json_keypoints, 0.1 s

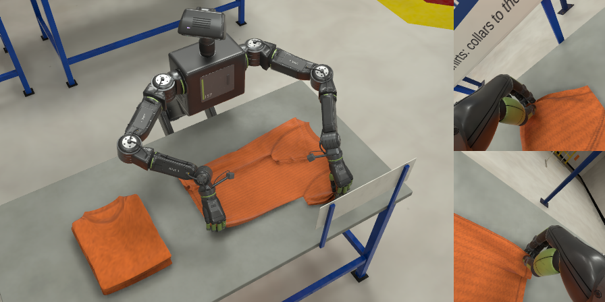R 571 -270 38, 1 0 -100, 99 -14 1, 0, tips 17 45 122, 20 58 125, 4 54 124, -13 52 122, -28 54 109. L 675 213 42, -1 -1 -100, -100 6 1, 0, tips 17 -45 122, 21 -58 126, 4 -55 125, -13 -51 122, -27 -53 109. Base. Camera 1489 -751 1721, -56 32 -77, 51 86 -1
{"right": {"points": [570.0, -270.3, 157.6, 560.8, -268.6, 37.5, 580.5, -271.4, 37.6], "thumb": [16.6, 44.6, 121.9], "index": [20.3, 58.4, 125.5], "middle": [4.1, 54.1, 124.0], "ring": [-12.8, 52.0, 121.9], "little": [-28.0, 54.0, 109.3]}, "left": {"points": [676.0, 213.4, 162.4, 665.0, 213.2, 42.5, 684.9, 212.0, 42.3], "thumb": [17.2, -44.5, 122.0], "index": [21.5, -58.3, 125.6], "middle": [4.4, -55.2, 124.6], "ring": [-12.9, -51.5, 121.6], "little": [-27.1, -52.7, 109.0]}, "base": [0.0, 0.0, 0.000]}

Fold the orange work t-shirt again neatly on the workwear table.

{"right": {"points": [569.6, -271.0, 159.2, 560.4, -269.2, 39.2, 580.2, -272.1, 39.3], "thumb": [17.8, 57.5, 116.5], "index": [20.3, 45.4, 120.5], "middle": [4.3, 51.5, 122.9], "ring": [-12.8, 51.8, 121.9], "little": [-28.0, 53.8, 109.3]}, "left": {"points": [675.0, 213.3, 166.2, 664.0, 213.2, 46.2, 683.9, 212.0, 46.1], "thumb": [17.6, -57.3, 116.6], "index": [20.4, -46.2, 121.2], "middle": [4.7, -50.5, 122.5], "ring": [-12.9, -51.4, 121.6], "little": [-27.0, -52.7, 109.0]}, "base": [-0.1, 0.0, 0.000]}
